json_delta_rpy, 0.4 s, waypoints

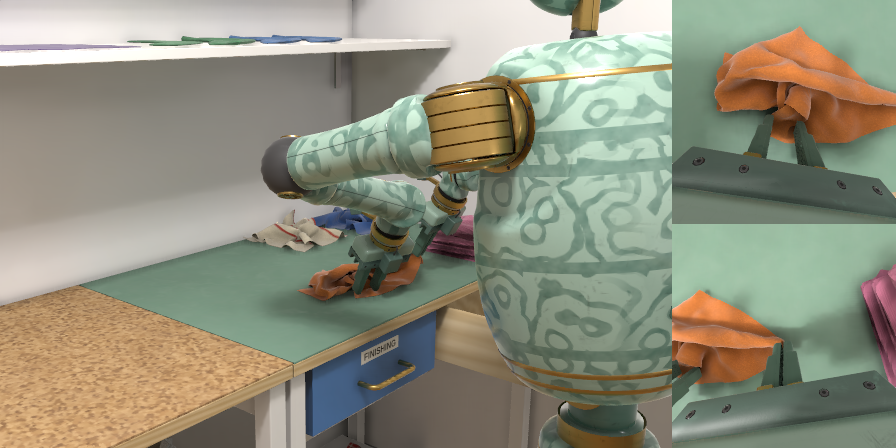R 552 -162 852, 49 8 -86, 19 -98 1, 2. L 516 13 819, 49 -6 -87, -11 -99 0, 30. Base. Camera -603 995 1312, 75 -61 -24, -63 -78 0

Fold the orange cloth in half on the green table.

{"right": {"position": {"x": -0.1, "y": 0.9, "z": -0.7}, "rotation": {"roll": 0.0, "pitch": 0.0, "yaw": -0.1}, "grip": 0.00}, "left": {"position": {"x": 0.0, "y": 0.0, "z": -4.0}}, "base": {"forward": -0.1, "left": 0.0, "turn_left": 0.0}}
